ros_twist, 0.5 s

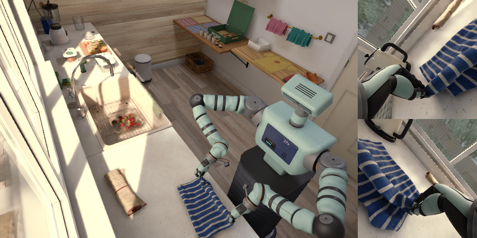R 407 -154 971, 10 0 -100, 100 0 10, 0, tips 12 32 106, 18 44 106, 1 42 107. L 421 122 989, 9 0 -100, -100 0 -9, 0, tips 12 -31 105, 18 -41 105, 4 -40 106. Base. Camera 938 397 2063, -41 -62 -67, -86 51 6

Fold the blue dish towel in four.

right_twist: {linear: {x: 0.001, y: -0.005, z: 0.058}, angular: {x: 0.00, y: 0.00, z: 0.00}}
right_gripper: {position: 0.000}
right_thumb: {thumb_x: 0.000, thumb_y: 0.000, thumb_z: 0.000}
right_index: {index_x: 0.000, index_y: 0.000, index_z: 0.000}
right_middle: {middle_x: 0.000, middle_y: 0.000, middle_z: 0.000}
left_twist: {linear: {x: -0.003, y: 0.001, z: 0.023}, angular: {x: 0.00, y: 0.00, z: 0.00}}
left_gripper: {position: 0.000}
left_thumb: {thumb_x: 0.000, thumb_y: 0.000, thumb_z: 0.000}
left_index: {index_x: 0.000, index_y: 0.000, index_z: 0.000}
left_middle: {middle_x: 0.000, middle_y: 0.000, middle_z: 0.000}
cmd_vel: {linear: {x: 0.000, y: 0.000}, angular: {z: 0.000}}
